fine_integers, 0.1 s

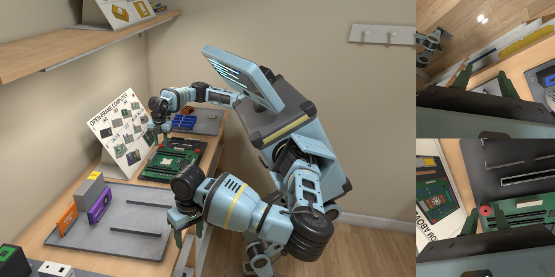R 550 -247 50, 0 0 -100, -96 28 0, 34. L 459 411 112, 0 0 -100, 89 46 1, 58. Base. Camera 492 1002 786, -12 -86 -50, -99 13 2
55006,-24749,4974,-18843,25136,-27,3415,45870,41116,11207,16279,26835,69,5755,0,0,0

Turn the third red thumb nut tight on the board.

55005,-24750,4974,-24534,19615,-26,3415,45886,41118,11246,16279,26834,70,5755,-6,-10,2
